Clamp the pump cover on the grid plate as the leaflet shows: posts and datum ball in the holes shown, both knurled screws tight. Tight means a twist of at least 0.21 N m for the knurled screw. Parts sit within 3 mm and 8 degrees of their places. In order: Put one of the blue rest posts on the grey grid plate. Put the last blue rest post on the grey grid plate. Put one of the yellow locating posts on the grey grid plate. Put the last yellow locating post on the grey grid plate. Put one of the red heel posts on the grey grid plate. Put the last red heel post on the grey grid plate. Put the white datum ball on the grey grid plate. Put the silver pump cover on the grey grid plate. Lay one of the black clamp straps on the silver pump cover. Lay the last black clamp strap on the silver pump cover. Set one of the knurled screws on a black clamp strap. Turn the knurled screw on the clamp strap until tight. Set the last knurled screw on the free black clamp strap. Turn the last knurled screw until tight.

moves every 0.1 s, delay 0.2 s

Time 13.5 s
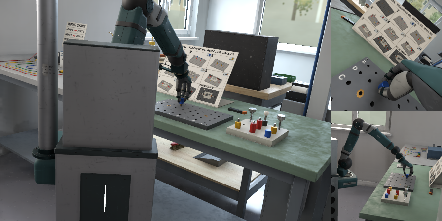C517 R526595621495600506559498581015t516532624i521562625m504562625e477499527

hold
hold
hold
R500503500
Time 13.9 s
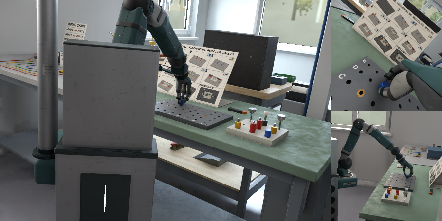C517 R526597621495600506559498581015t516532624i521562625m504562625e477499527

R500506500
R500506500
Rt500508498i499494498m500497499
Rt500503499i500498499m500499499
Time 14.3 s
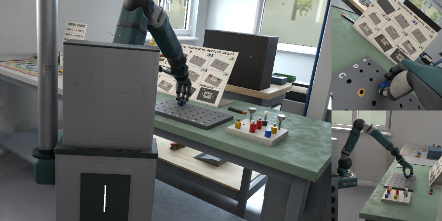C517 R526598621495600506559498581015t516532624i521562625m504562625e478499528

R500500500t500499500i500501500m500501500
Rt500497500i500503500m500504500
R500498500t500495500i500505500m500505500
R500489499500500500500t500490500i500510500m500510500
R502479497t500495500i500505500m500504500
